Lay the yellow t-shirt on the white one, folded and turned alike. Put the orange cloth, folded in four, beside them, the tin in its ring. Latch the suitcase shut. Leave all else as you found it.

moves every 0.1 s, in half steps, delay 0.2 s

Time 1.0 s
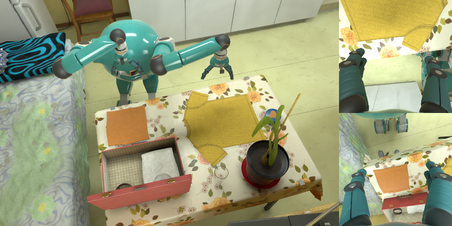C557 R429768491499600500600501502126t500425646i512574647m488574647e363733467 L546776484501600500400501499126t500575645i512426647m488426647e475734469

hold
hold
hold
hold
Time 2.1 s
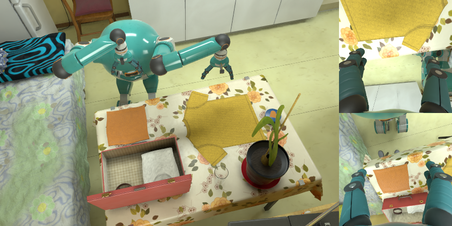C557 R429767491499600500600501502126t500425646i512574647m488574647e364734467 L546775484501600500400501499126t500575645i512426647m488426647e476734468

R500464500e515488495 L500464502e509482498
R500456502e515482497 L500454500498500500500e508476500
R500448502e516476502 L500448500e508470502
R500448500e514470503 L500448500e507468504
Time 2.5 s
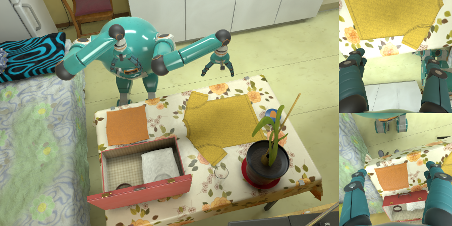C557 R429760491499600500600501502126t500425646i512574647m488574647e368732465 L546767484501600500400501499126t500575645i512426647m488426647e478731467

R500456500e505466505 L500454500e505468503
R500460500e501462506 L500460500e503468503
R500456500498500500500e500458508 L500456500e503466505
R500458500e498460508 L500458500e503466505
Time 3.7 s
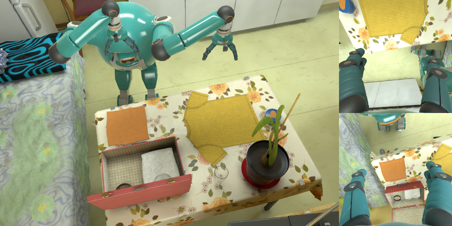C557 R429732491499600499600501502126t500425646i512574647m488574647e368707470 L546739485501600499400501499126t500575645i512426647m488426647e479709470

R500460502e499460512 L500460502e502464509
R500464502e495462511 L502464502e500466510
R500466500e495466511 L502466500498500500500e500466510
R500468500e495468511 L500466500e498468510
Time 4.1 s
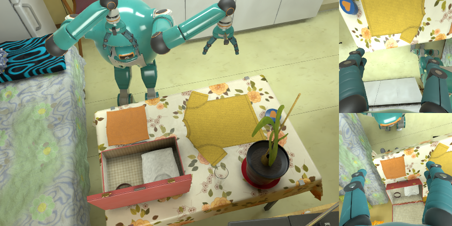C557 R429722492499600498600501502126t500425646i512574647m488574647e368698472 L546730485501600499400501499126t500575645i512426647m488426647e480701473

R500468500e493466511 L500468500e497468512
R500470500e495470513 L500470500e499474512
R500466500e494466517 L500466502e500470516
R500460502e493460523 L500460500e499464522
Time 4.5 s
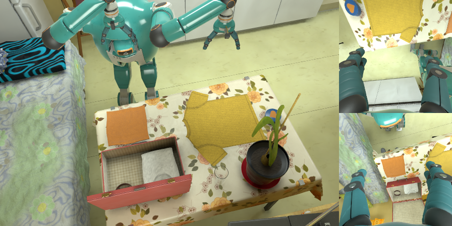C557 R429715492499600498600501502126t500425646i512574647m488574647e367691475 L546723485501600498400501499126t500575645i512426647m488426647e479694475

R500466500e492464525 L500464500e499470524
R500472498e490468528 L500472498e498476526
R501480496502500500500e487472532 L501480496502500500500e497482530
R499490494e491484523 L501490494e500496518
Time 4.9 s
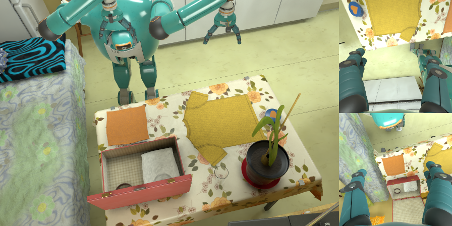C557 R429707492499600498600501502126t500425646i512574647m488574647e365682481 L546714485501600498400501499126t500575645i512426647m488426647e479687481

R500500492502500498500e494500507 L499502494502500500500e503510505
R499508494 L499508496e503516495
R500498498500500500500 L500496498500500500500
hold
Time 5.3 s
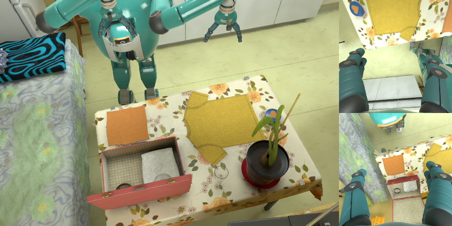C557 R429706491499600500600501502126t500425646i512574647m488574647e364682483 L546714484500600501400500499126t500575645i512426647m488426647e480688483

hold
R499496504
R500498500500502500500
R498502498500506500500
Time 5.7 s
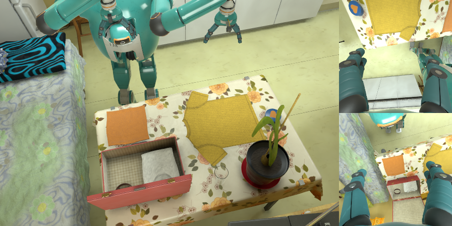C557 R429706491499600500600501502126t500425646i512574647m488574647e364681483 L546714484500600501400500499126t500575645i512426647m488426647e480688483

R495506495498512500500
R490512490498518500500
R487518485498524498500
R486524480498532498500e479520493
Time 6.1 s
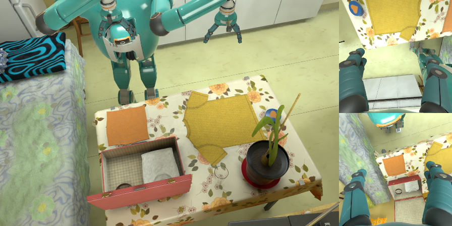C557 R429707490499600500600501495126t500425646i512574647m488574647e362682483 L546714484500600501400500499126t500575645i512426647m488426647e480688483

R482528478498538498500e475524492
R479534477498544498500e469526493
R475540476498550498500e464528494
R473546475498556498500e462530496
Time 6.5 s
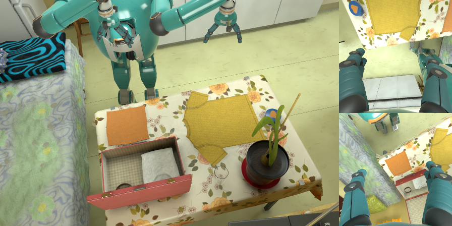C557 R425713485501600499595499470126t500425646i512574647m488574647e356687481 L546714484500600501400500499126t500575645i512426647m488426647e480688483

R469550475498560498500e458534497
R465554474499562496500e453536500
R462560475501566496500e450538503
R460562479500570498500e452538506
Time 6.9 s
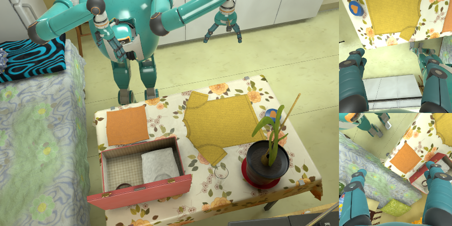C557 R418724479502600497573496432126t500425646i512574647m488574647e347695481 L546713484500600500400500499126t500575645i512426647m488426647e480688483

R457566482500572498500e449540507
R456568486500572498500e446540511
R453568492500572498500e447540515
R451568497500574498500
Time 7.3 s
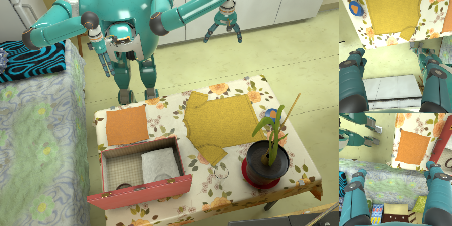C557 R409739475503600496528496404126t500425646i512574647m488574647e336704483 L546714484500600501400500499126t500575645i512426647m488426647e480688483

R452572502500574498500
R452570506500572498500
R452566512500570498500
R453564516502568498500
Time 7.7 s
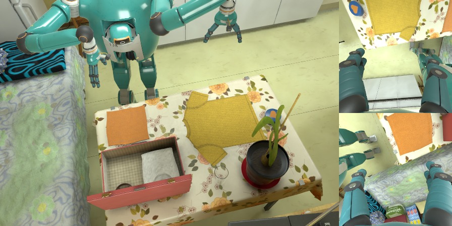C557 R399754475502600495472496404126t500425646i512574647m488574647e324712487 L546713484500600500400500499126t500575645i512426647m488426647e480688483

R456560521502566498500
R458556523502562498500
R462552524502558498500
R463548527502554498500
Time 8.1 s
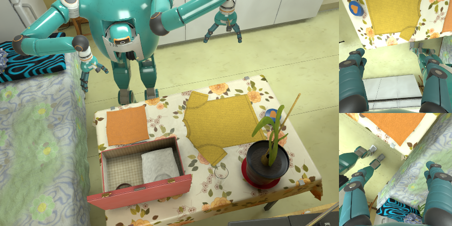C557 R389768479501600496428498430126t500425646i512574647m488574647e314719494 L546713484500600500400500499126t500575645i512426647m488426647e480688483

R467542529502550498500
R471538528502546500500e472510525
R474534527502542500500e477506521
R478526524502536500500e479506522
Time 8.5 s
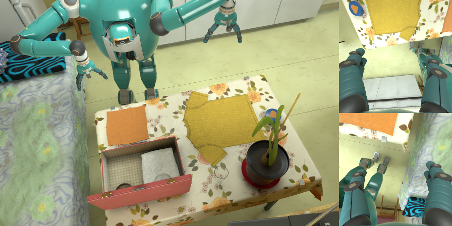C557 R381778485501600498406500465126t500425646i512574647m488574647e307723500 L546713484500600500400500499126t500575645i512426647m488426647e480688483

R481522522502530500500e482506518
R485518519502524500500
R488516516502518500500
R492506508500512500500
